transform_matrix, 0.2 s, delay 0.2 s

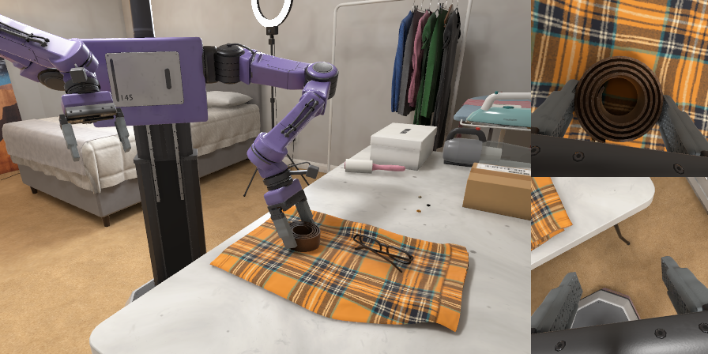R 429 -64 260, 43 23 -87, 46 -89 -1, 92. L 496 359 42, 29 31 -91, 73 -69 0, 89. Camera 1180 163 444, -93 16 -34, 18 98 -2
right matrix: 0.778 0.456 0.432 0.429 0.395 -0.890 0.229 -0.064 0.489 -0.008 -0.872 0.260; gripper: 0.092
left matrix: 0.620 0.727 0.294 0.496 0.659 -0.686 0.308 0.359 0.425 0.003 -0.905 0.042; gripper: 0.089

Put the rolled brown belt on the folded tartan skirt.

right matrix: 0.778 0.456 0.432 0.428 0.395 -0.890 0.229 -0.064 0.489 -0.007 -0.872 0.260
left matrix: 0.620 0.728 0.295 0.496 0.659 -0.686 0.308 0.359 0.426 0.004 -0.905 0.042; gripper: 0.094
